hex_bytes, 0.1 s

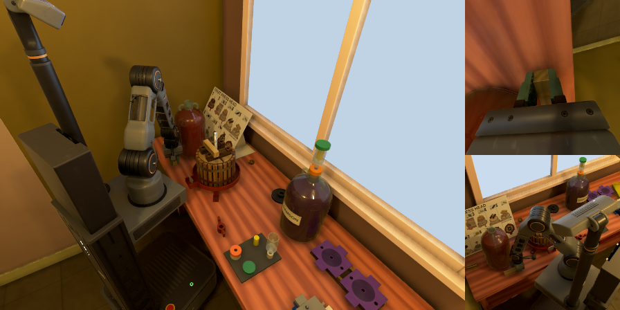R -302 844 1034, 0 100 -1, -91 0 -42, 23. Base. Camera 874, 1 61 79, 100 -2 0

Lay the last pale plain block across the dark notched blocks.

84C7FC7358028007B8FFF800800800
